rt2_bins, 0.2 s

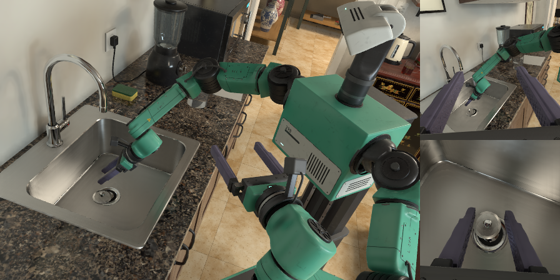R 532 -436 113, 57 -30 -77, -47 -89 0, 44. L 408 57 600, -16 -98 -8, -99 16 0, 80. Camera 756 440 992, -47 -65 -60, -87 47 18

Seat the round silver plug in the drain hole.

0 129 127 105 128 128 128 115 128 128 128 128 128 128 0
